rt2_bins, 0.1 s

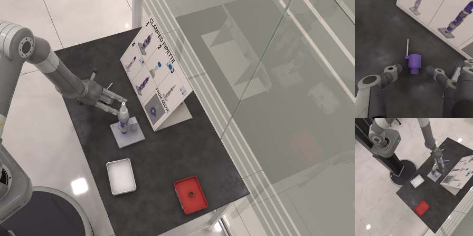R 619 167 55, 51 4 -86, 25 -96 11, 60, tips 0 -43 176, 30 122 160, 0 40 178, -30 125 157. Camera 128 -599 1555, 39 27 -88, 72 -69 11

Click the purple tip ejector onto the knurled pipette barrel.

0 133 128 121 128 128 128 154 128 128 128 128 128 128 128 128 128 128 128 128
